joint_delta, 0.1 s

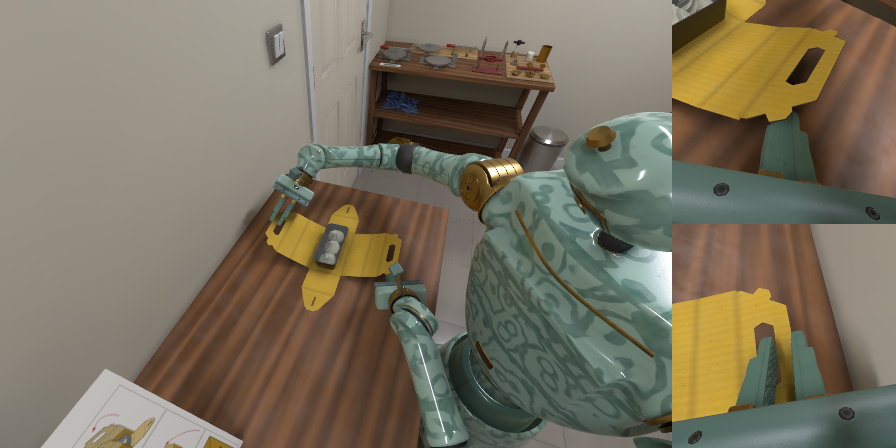R joints 15 67 6 88 -92 67 -104, 555 -473 78, 66 49 -57, 75 -46 47, 14. L joints 58 2 -81 106 -138 55 -25, 295 -234 35, -17 -85 -50, -98 19 0, 0. Torso joints 235. Base. Camera 539 160 712, -17 -66 -73, -97 25 -1

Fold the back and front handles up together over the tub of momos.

R511500487490499504504515 L499500499500500499499500 B500500500
